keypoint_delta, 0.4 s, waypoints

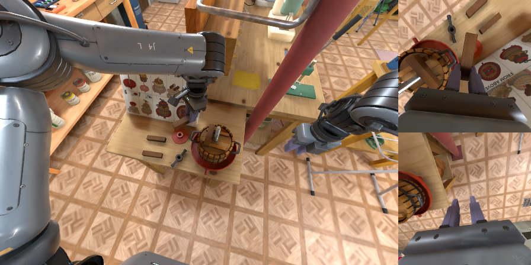R 331 441 163, 0 100 0, 97 0 -24, 26. L -35 449 304, -17 98 -10, -52 -1 85, 22. Base. Camera 645, 0 89 46, 100 0 0

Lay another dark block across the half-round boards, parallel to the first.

R500500500500500500500500500 L623415480521500458511500508 B500500500
